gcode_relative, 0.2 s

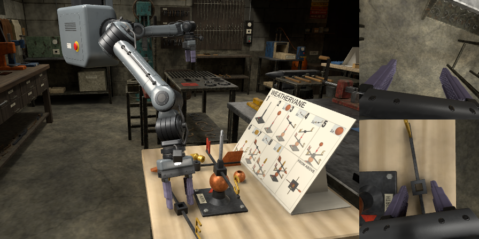R -177 -875 26, -14 -36 -92, -93 37 -1, 49. L 662 -28 295, 3 -7 -100, -42 -91 5, 94. Base. Camera -629 -1384 480, 63 71 -30, 75 -66 1

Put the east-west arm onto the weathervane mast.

T1 G91 G1 X-0.5 Y-0.8 Z-6.1
